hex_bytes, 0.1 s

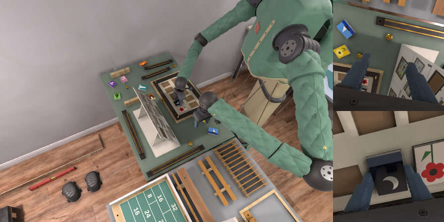R 103 1240 923, 0 100 -3, 47 -3 -88, 49. L 199 934 546, 0 100 0, -90 0 -44, 58. Base. Camera 1267, 0 83 56, 100 -1 0

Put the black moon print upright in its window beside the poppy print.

7FD80380180080080098F8048048038008008007A1800800800
